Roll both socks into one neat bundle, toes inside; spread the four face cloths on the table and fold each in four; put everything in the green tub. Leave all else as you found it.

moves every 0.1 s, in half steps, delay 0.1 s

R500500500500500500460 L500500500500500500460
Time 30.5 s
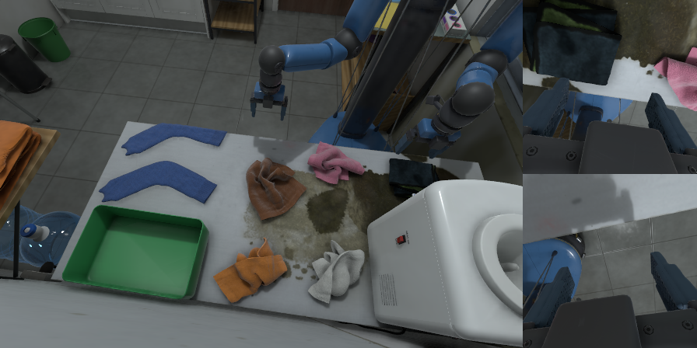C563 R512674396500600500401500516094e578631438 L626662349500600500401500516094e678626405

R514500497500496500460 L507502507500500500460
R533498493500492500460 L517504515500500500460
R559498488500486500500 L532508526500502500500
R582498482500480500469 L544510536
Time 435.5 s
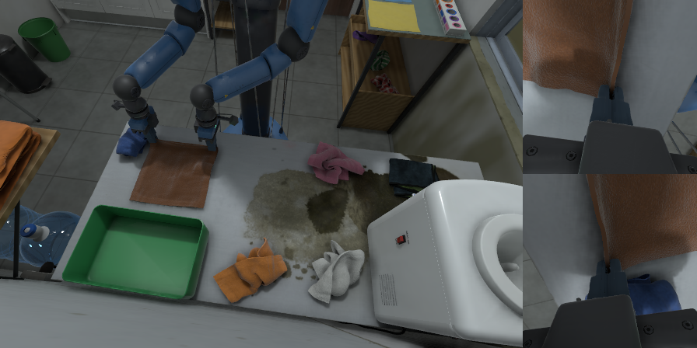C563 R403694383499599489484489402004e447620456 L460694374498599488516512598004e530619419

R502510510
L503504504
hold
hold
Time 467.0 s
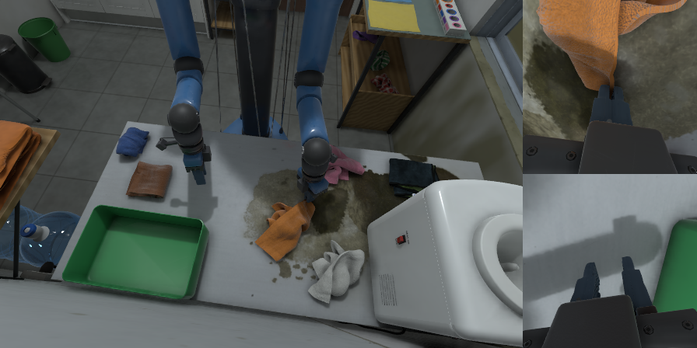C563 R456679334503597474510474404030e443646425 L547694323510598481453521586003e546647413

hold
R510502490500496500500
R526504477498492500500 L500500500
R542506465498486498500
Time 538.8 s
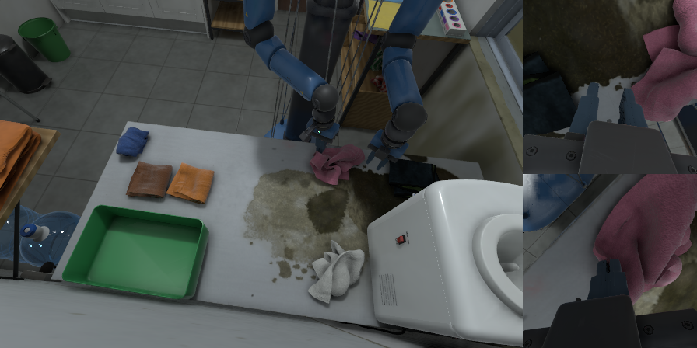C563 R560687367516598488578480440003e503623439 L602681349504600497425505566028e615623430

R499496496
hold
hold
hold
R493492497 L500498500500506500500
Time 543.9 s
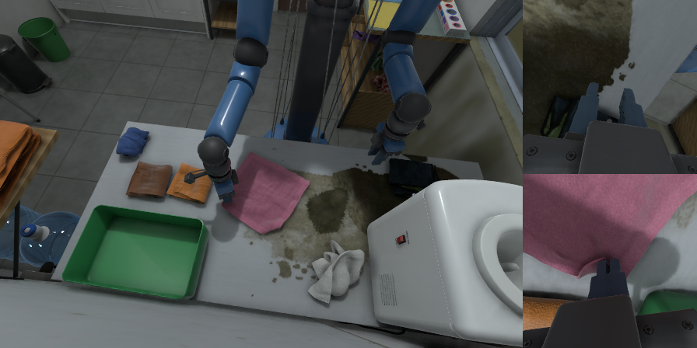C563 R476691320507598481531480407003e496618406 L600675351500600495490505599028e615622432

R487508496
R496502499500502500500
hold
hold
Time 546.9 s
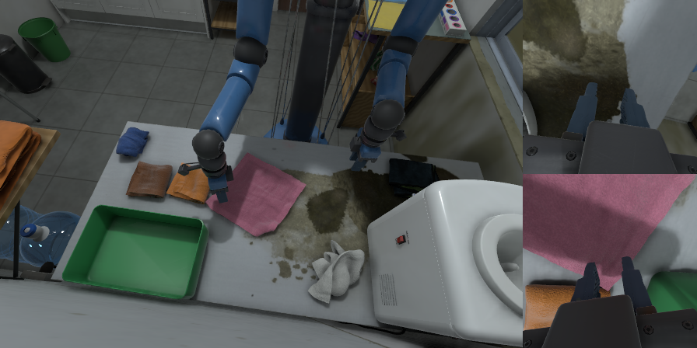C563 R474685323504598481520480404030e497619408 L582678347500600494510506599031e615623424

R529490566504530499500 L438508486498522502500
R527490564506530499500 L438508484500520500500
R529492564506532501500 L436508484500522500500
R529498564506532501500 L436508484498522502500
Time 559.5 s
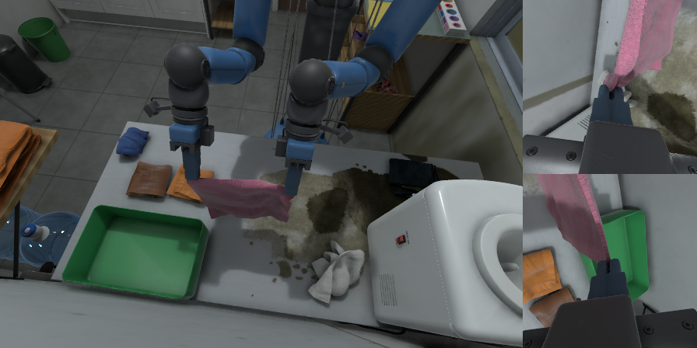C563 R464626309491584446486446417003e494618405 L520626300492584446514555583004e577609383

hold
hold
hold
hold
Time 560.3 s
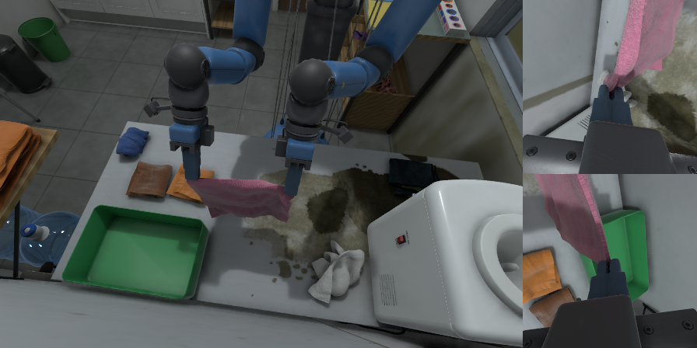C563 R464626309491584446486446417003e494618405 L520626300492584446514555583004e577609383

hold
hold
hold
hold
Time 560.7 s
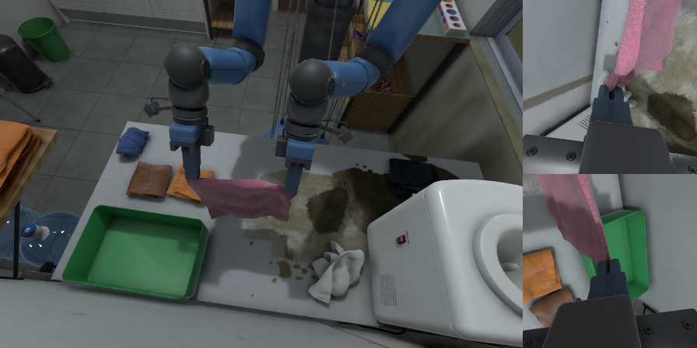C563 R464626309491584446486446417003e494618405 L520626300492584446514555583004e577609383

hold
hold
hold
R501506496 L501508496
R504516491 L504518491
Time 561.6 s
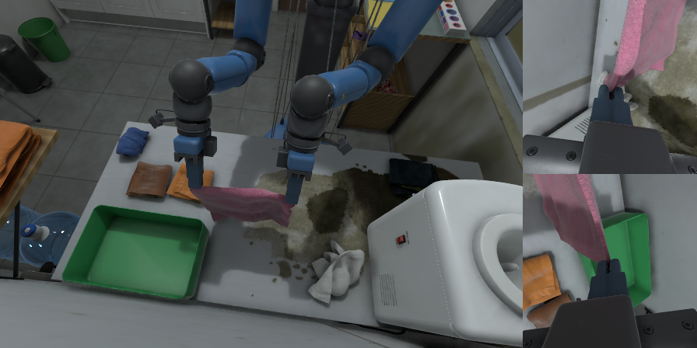C563 R465632306491584447486446417003e495618405 L521633297492584446514554583004e578609383

R503530546508500500500 L501530547508500498500
R503528567512500498500 L503528569512500498500
R506534580514500497500 L506532580516500497500
R509540586518500497500 L509540586518500497500
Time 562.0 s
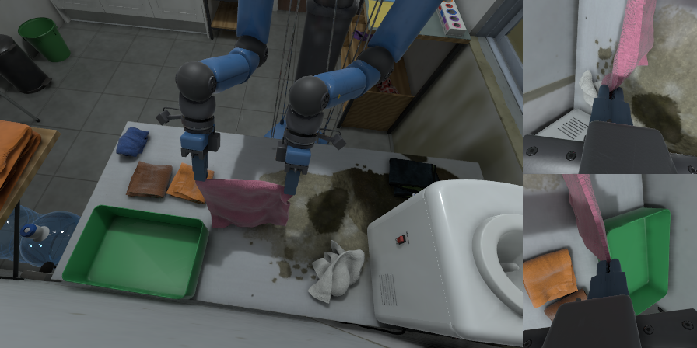C563 R466640317492587452486452414003e497620412 L521640308492587452514549586004e581612388

R511552586520500498500 L513552585520500498500
R512562581522500498500 L514562581522500498500
R513570577520500496500 L513570577520500496500
R510572573518500497500 L512574573518500497500
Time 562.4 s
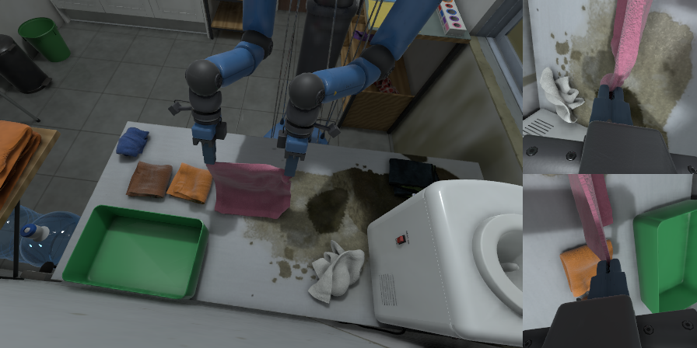C563 R468652336494594465485465408003e501623424 L524652326494594465515535592004e586617396

R510574569516500499500 L510576569516500497500
R511576567514500499500 L509576567514500499500
R511578567512500498500 L511576567514500499500
R509578567514500497500 L513576567514500497500
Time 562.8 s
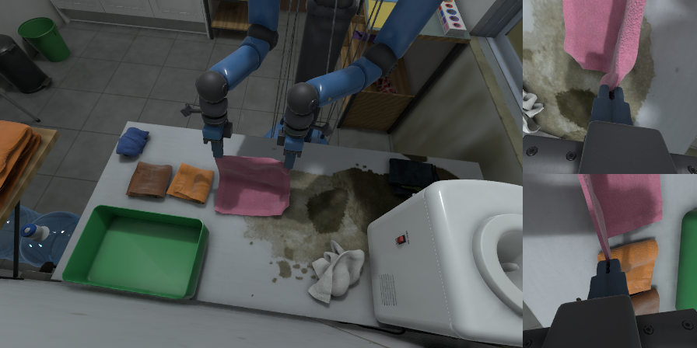C563 R471669351496597476484476404003e506624435 L527669342496597476516525596004e592620403

R509576567514500499500 L511576567514500497500
R511574565514500499500 L509576566514500499500
R509562555510500498500 L509564555510500500500
R507550544506500499500 L507550544506500499500
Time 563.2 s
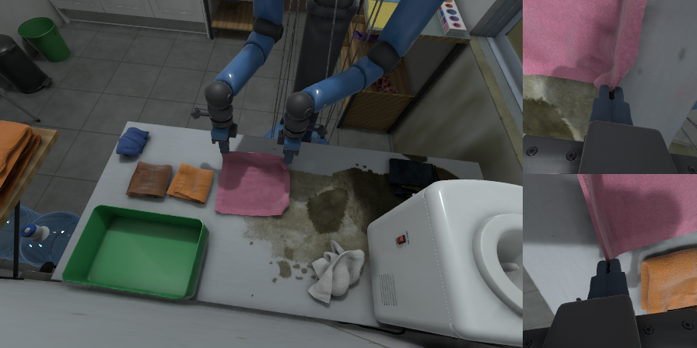C563 R473685365497599486484485402003e511623444 L529686356498599485516515598004e597622408

R506544540504500499500 L508542539506500499500
R505540536504500501500 L507538535
R504532530504500501500 L506532529504500499500
R504522520 L502524522
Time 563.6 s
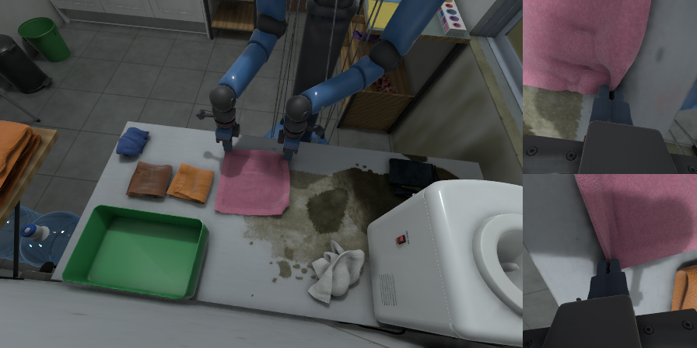C563 R474695373497599489484489402003e514622449 L530695364498599488516512598004e599622410

R502512512502500500500 L502512510
hold
hold
L500502500
R500504502502500498527 L500502500502500500526
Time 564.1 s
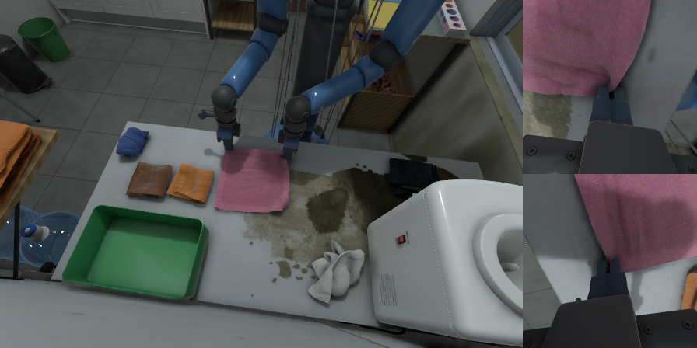C563 R475696375497599489484489402003e514622450 L531697366498599489516511598004e600622411

R500502502 L500500502
R500498502 L501498504
R501498504 L501498506
R501496506 L500494508
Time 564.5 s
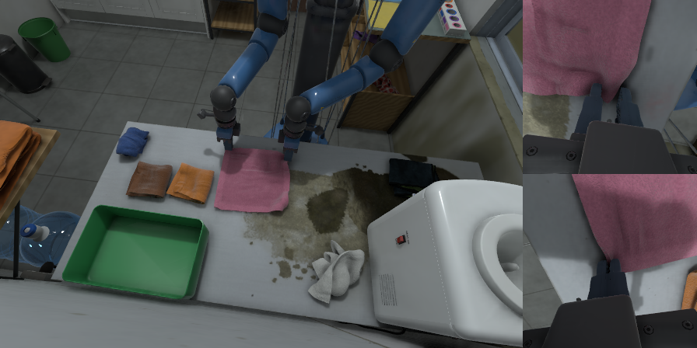C563 R475696376498599490484490402016e515622450 L531697367499599490516510598030e600623411

R501492504 L500492512
R501492504 L502490512
R501492504 L502490508
R500492502 L501490506
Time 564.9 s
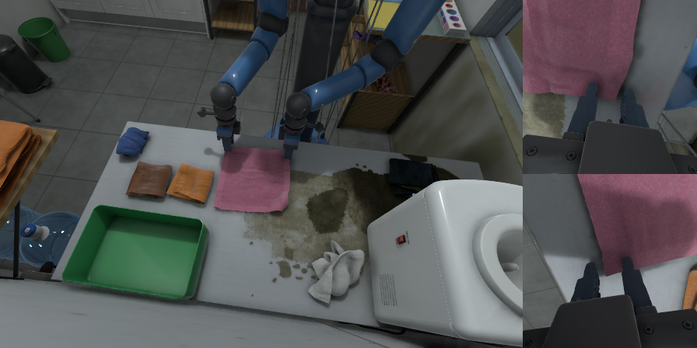C563 R475695377498599490484490402030e515622451 L531695369498599490516510598030e602623412

R500494500 L501490504
R500496500 L500490502
hold
hold
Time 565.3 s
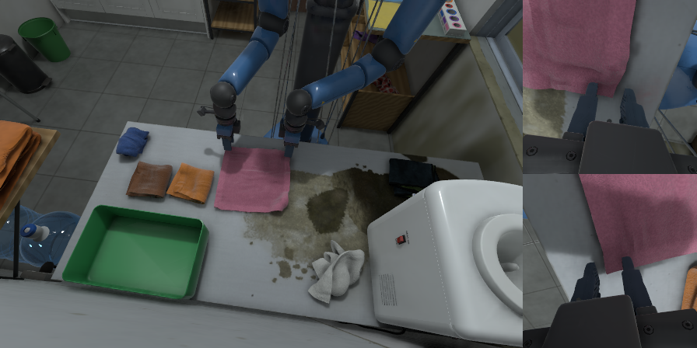C563 R475694377498599490484490402030e515622451 L531694370498599490516510598030e602623412

hold
L500496492502492502500
L501492484504484501500
L499490476506476501500
L500488469509468502500
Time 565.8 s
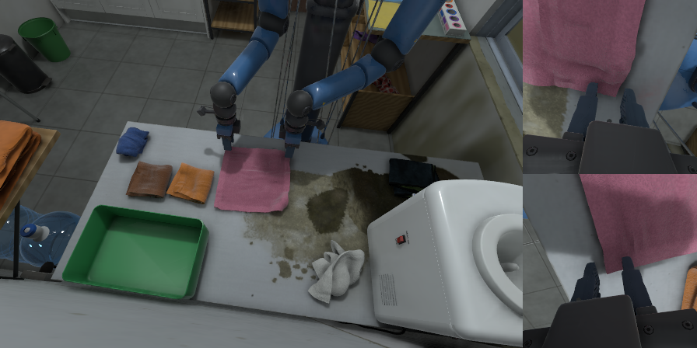C563 R475694377498599490484490402030e515622451 L531692367499600492508508599030e601623411

L501484465509464502500
L501484465509466502500
L499486465509466502500
L501486465509466502500
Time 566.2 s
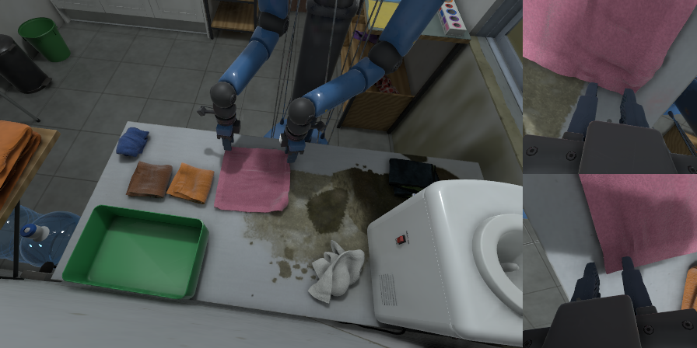C563 R475694377498599490484490402030e515622451 L531690361498600498485502599030e598622408

L501486465509466502500
L499486465509464502500
L500486467511464502500
L500490467511466502500
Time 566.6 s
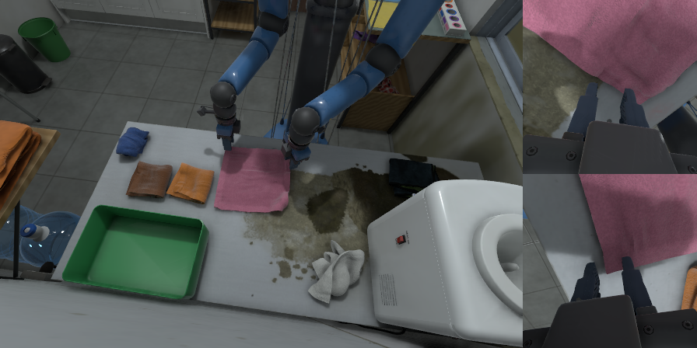C563 R475694377498599490484490402030e515622451 L531687353496600504460495591030e594620403

L497492466509466504500
L498496468507466507500
L498498468505466507500
L498502468506466509500
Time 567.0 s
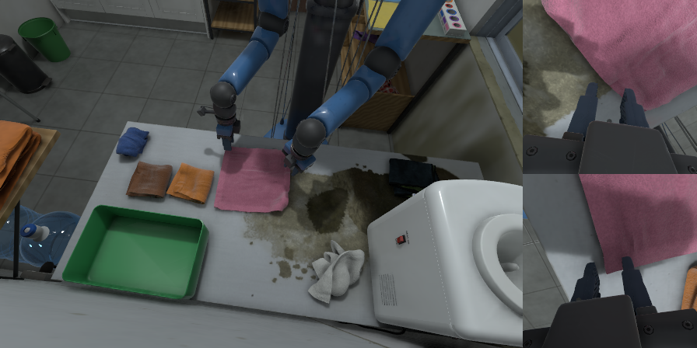C563 R475694377498599490484490402030e515622451 L531685346491599509437487577030e592619397

L495504466504466509500
L496506468504466509500
L496506468506466509500
L498506468506466509500
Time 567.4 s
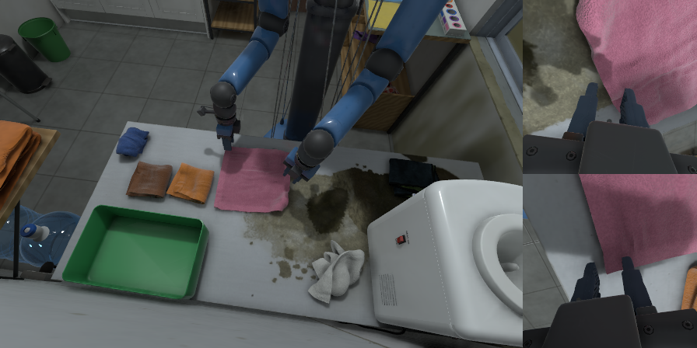C563 R475694377498599490484490402030e515622451 L530686338481598510419479555030e592617392

L496506468506466509500
L496506468506466509500
L497506472504466511500
L497508474504468509500
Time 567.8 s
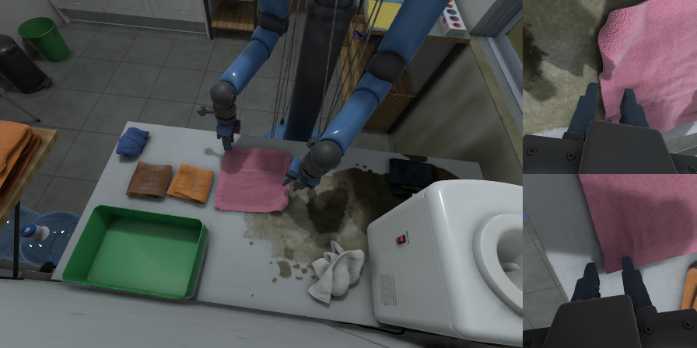C563 R475694377498599490484490402030e515622451 L529688332473596509410471534030e592617390

L496510478504476507500
L496514480503486504500
L495522487500494502500
L493526493
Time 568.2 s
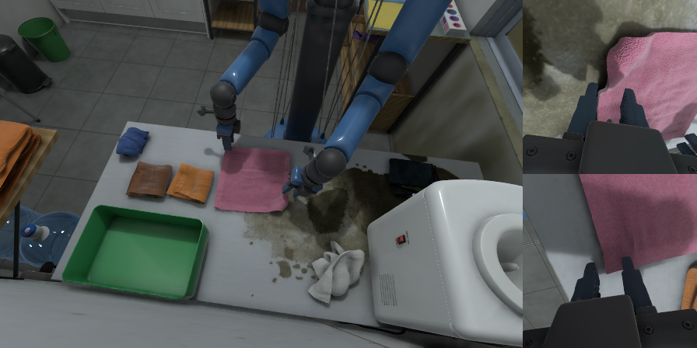C563 R475694377498599490484490402030e515622451 L528691326466594506407466515030e591615386

L494522499
L496514501500500500500
L500508502
L500502500
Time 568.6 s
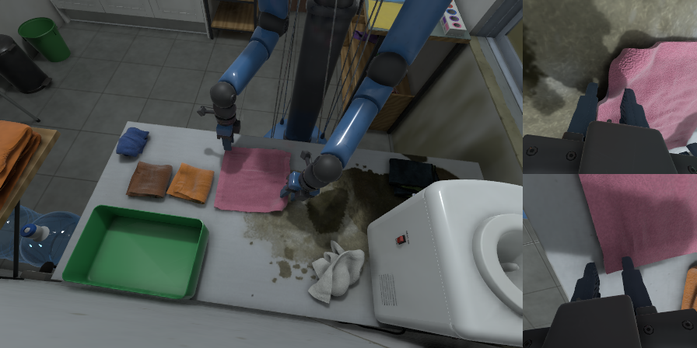C563 R475694377498599490484490402030e515622451 L527695326466594506407465515030e590614385

hold
L500500500
L500500500500500500470
L500502500
L498502500
L496504501
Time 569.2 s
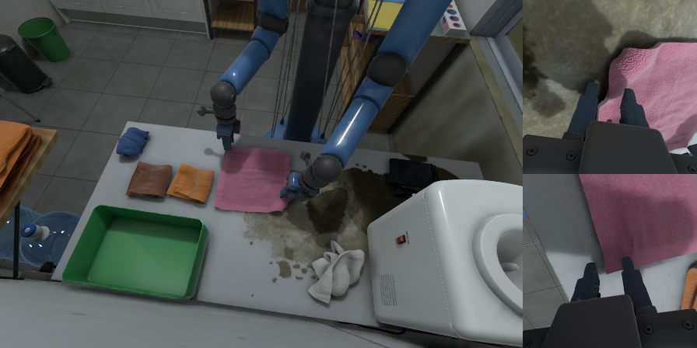C563 R475694377498599490484490402030e515622451 L527696326466594506407465515025e590614385

L496504501
L496504501
L496504501
L496502501
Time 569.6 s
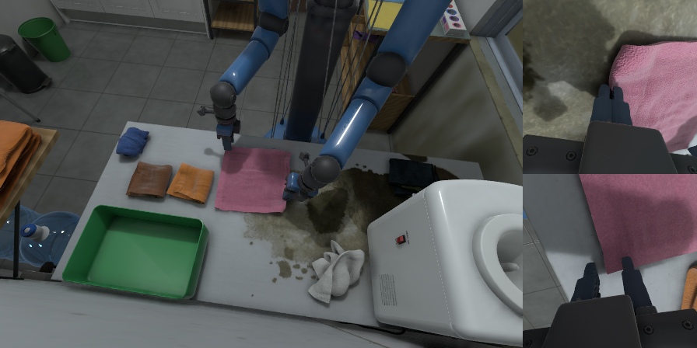C563 R475694377498599490484490402030e515622451 L526697326466594506407465515003e589614384

L496502501
hold
hold
hold
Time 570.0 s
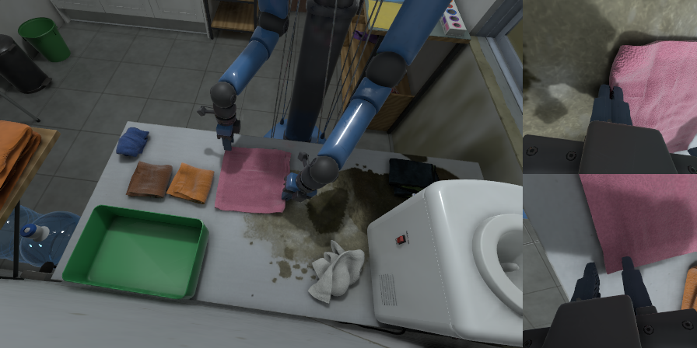C563 R475694377498599490484490402030e515622451 L525697326466594506407465515003e589613384

L500496500
L500490500
L498484500
L498480500
L498478500
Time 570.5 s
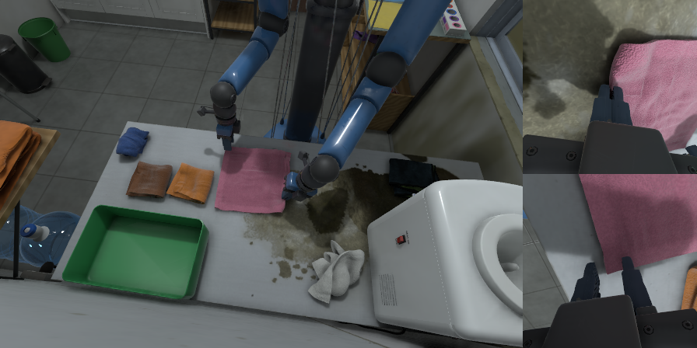C563 R475694377498599490484490402030e515622451 L525695326466594506407465515003e589614384

L496480501
L496484503
L498488500
L500494500
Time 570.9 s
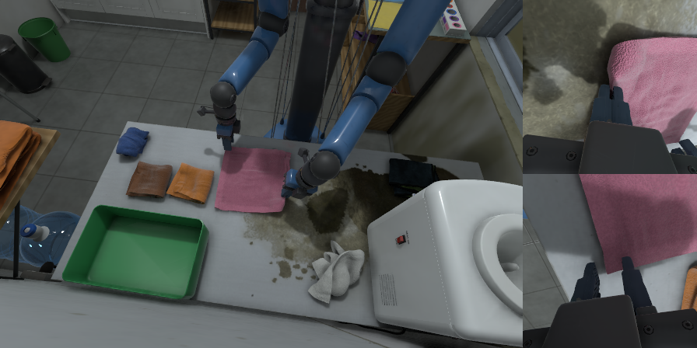C563 R475694377498599490484490402030e515622451 L525691326466594505407465515003e590614386

hold
hold
L496496501499500494500
L492490502498500488500
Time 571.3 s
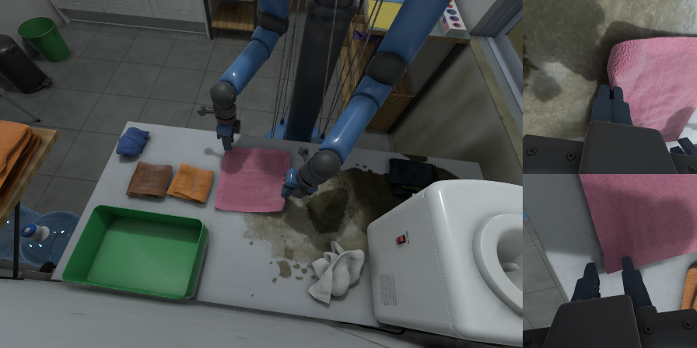C563 R475694377498599490484490402030e515622451 L525690326466594506407466515003e589614386

L488486502497500482500
L486484503496500478500
L484482503497500474500
L484482503497500474500
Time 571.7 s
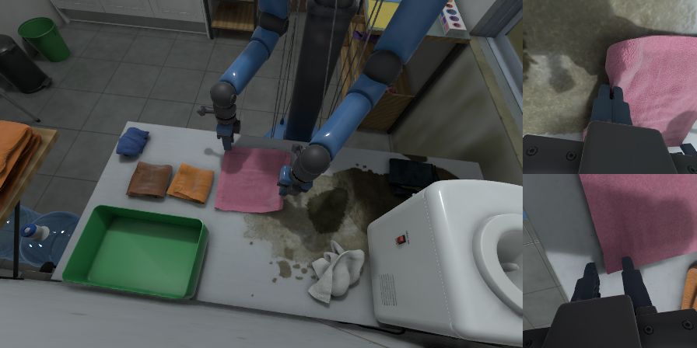C563 R475694377498599490484490402030e515622451 L522688326477597503404477516003e585613385

L484480503497500474500
L486480503495500476500
L488484502496500480500
L490490502499500486500
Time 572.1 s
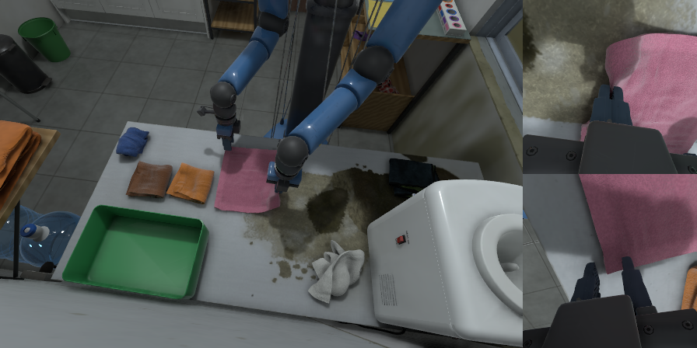C563 R475694377498599490484490402030e515622451 L519683327496600500401496516003e577608382

L496494501500500492500
hold
hold
L500498500
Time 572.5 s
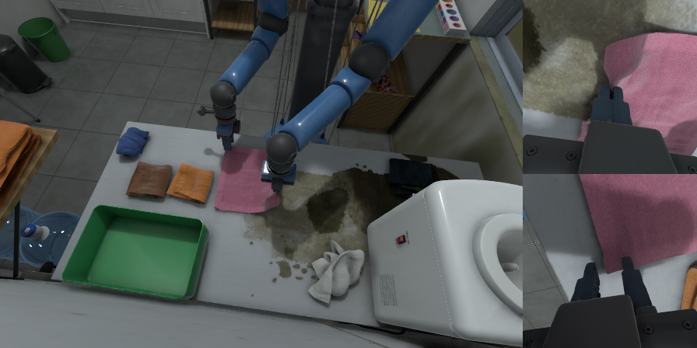C563 R475694377498599490484490402030e515622451 L518682327504600500401504516003e573605381

hold
hold
hold
L504506499499500504500
L510512498500500510500
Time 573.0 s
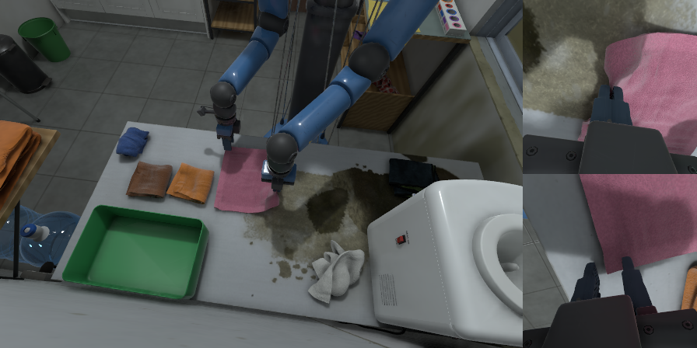C563 R475694377498599490484490402030e515622451 L518682327503600500401503516003e573605381

L516518499503500514500
L520520498503500518500
L522524496502500520500
L520526496502500518500
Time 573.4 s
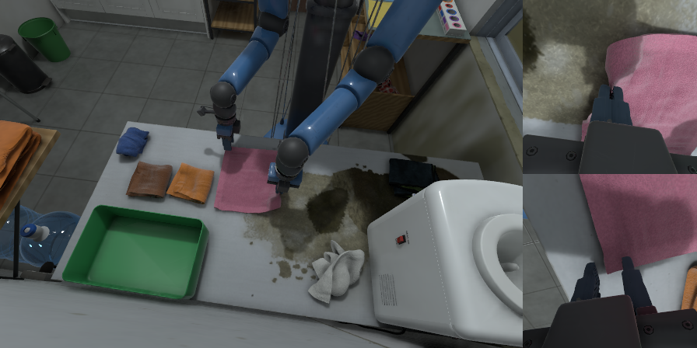C563 R475694377498599490484490402030e515622451 L521686327493600501402493516003e579609382

L516528497503500514500
L514528497502500512500
L512524498502500508500
L508518500501500506500
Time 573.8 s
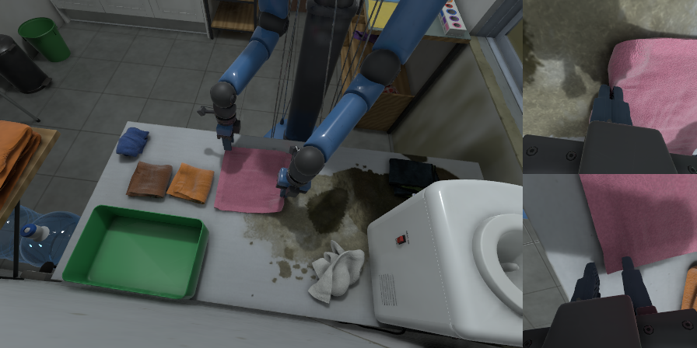C563 R475694377498599490484490402030e515622451 L524692326482598503403482516003e584612383

L504508501
hold
hold
hold
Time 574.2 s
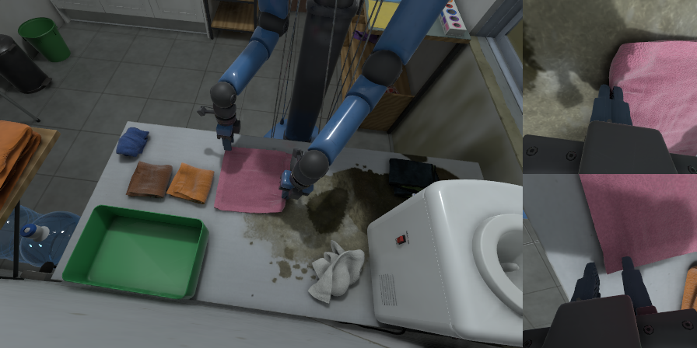C563 R475694377498599490484490402030e515622451 L526694326479598503403479516003e585612384

L502500500500500500527
hold
L506498499
L510496498
L512496498
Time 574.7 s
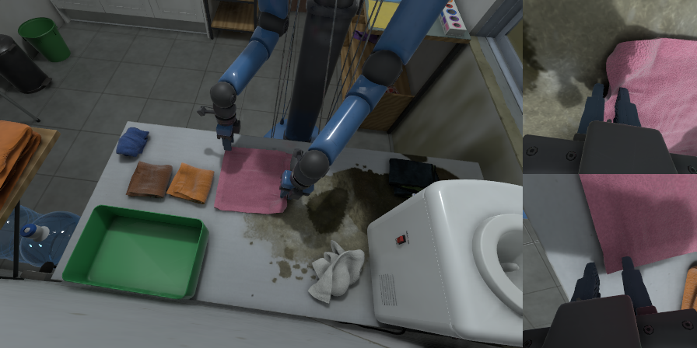C563 R475694377498599490484490402030e515622451 L526694326480598504403479516024e586612384

L510494498
L508490500
L508484500
L504476501
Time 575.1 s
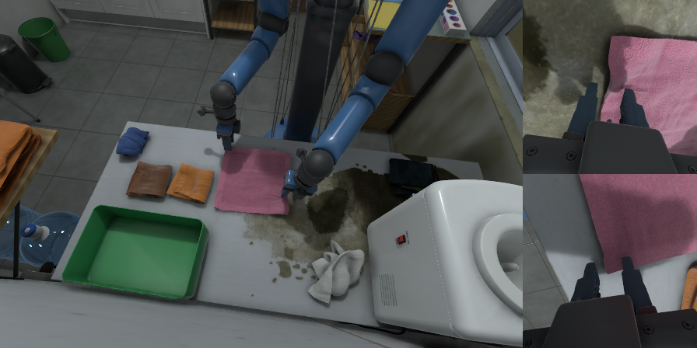C563 R475694377498599490484490402030e515622451 L529692326479598504403479516030e588614385

L500470500
L500480500
hold
hold
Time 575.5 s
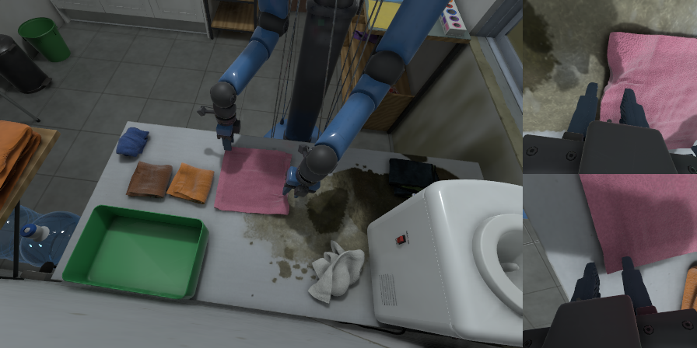C563 R475694377498599490484490402030e515622451 L529688326479598503404479516030e588614386

hold
L501498506500506500500
L500496512498514498500
L502494522497524496500
